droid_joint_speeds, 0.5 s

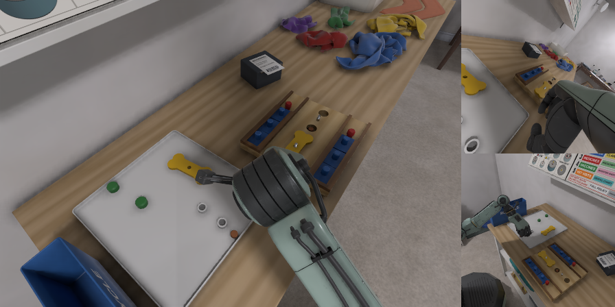R joints 4 1 119 -34 -99 53, 509 -136 105, 2 -1 -100, 37 -93 2, 13, tips 22 33 129, 23 78 130, 8 53 90, -13 49 79. Torso joints 664. Base. Camera 362 101 573, 47 -42 -78, -69 -72 -3

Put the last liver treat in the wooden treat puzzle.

[-0.47, 0.14, -0.37, -0.22, -0.36, 0.84, 0.90, 0.000, 0.003, -0.001, 0.001, 0.000, 0.000, -0.002, 0.000, 0.000, 0.000, 0.000, 0.000, 0.000, 0.000, 0.000, 0.000]
